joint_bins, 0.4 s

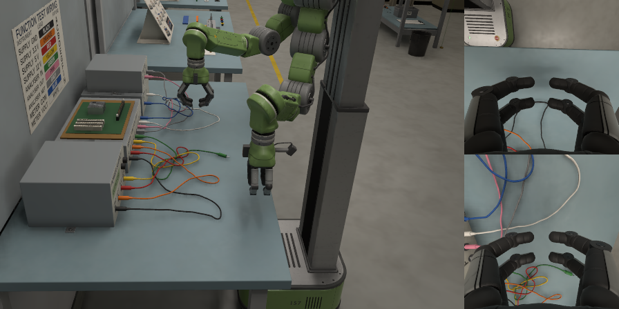R joints -34 -12 60 59 128 136 -17, 427 31 106, 0 -1 -100, -100 1 0, 20, tips 19 -18 131, 18 18 130, -18 18 131, -18 -19 130. L joints 64 -3 28 89 118 150 -36, 251 545 86, 0 -1 -100, -1 100 -1, 20, tips 18 18 131, 18 -18 130, -18 -19 130, -18 18 131. Torso joints 820. Base. Camera 411 1590 781, -7 -87 -49, -100 5 5

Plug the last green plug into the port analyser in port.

83 161 106 100 148 97 72 41 128 128 128 128 128 128 128 128 128 128 128 128 128 127 128 128 128 128 128 41 128 128 128 128 128 128 128 128 128 128 128 128 128 128 128 128
